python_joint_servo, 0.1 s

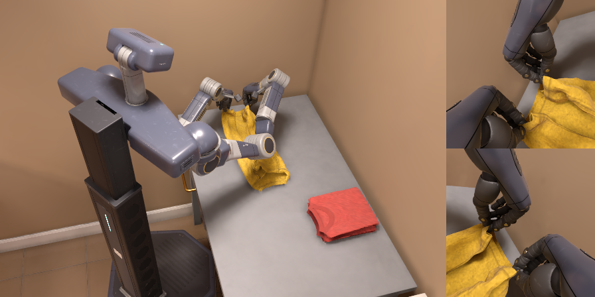R joints 5 65 -37 47 70 -85 -61, 600 -2 908, 0 5 -100, 7 100 5, 0, tips 15 50 121, 23 55 126, 4 52 124, -13 50 122, -27 51 109. L joints -72 49 61 99 -57 -79 12, 512 56 907, 3 1 -100, -95 -32 -3, 0, tips 11 -47 121, 18 -53 125, 4 -54 124, -13 -49 121, -27 -51 109. Torso joints 545. Base. Camera -564 -877 2180, 51 45 -73, 66 -75 0
right.servo_j([0.089, 1.130, -0.654, 0.826, 1.220, -1.479, -1.068])
right.gripper.move(0.000)
right.move_thumb(0.015, 0.050, 0.121)
right.move_index(0.023, 0.055, 0.126)
right.move_middle(0.004, 0.052, 0.124)
right.move_ring(-0.013, 0.050, 0.122)
right.move_little(-0.027, 0.051, 0.109)
left.servo_j([-1.258, 0.859, 1.070, 1.720, -0.993, -1.379, 0.210])
left.gripper.move(0.000)
left.move_thumb(0.011, -0.047, 0.121)
left.move_index(0.018, -0.053, 0.125)
left.move_middle(0.004, -0.054, 0.124)
left.move_ring(-0.013, -0.049, 0.121)
left.move_little(-0.027, -0.051, 0.109)
torso.move(0.545)
base.move(0.000, 0.000, 0.000)

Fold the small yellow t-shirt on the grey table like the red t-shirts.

right.servo_j([0.101, 1.129, -0.652, 0.846, 1.221, -1.492, -1.058])
right.move_thumb(0.019, 0.069, 0.111)
right.move_index(0.020, 0.038, 0.118)
right.move_middle(0.005, 0.048, 0.121)
left.servo_j([-1.263, 0.869, 1.060, 1.722, -1.003, -1.391, 0.209])
left.move_thumb(0.018, -0.068, 0.111)
left.move_index(0.020, -0.035, 0.117)
left.move_middle(0.005, -0.047, 0.121)
left.move_ring(-0.013, -0.048, 0.121)
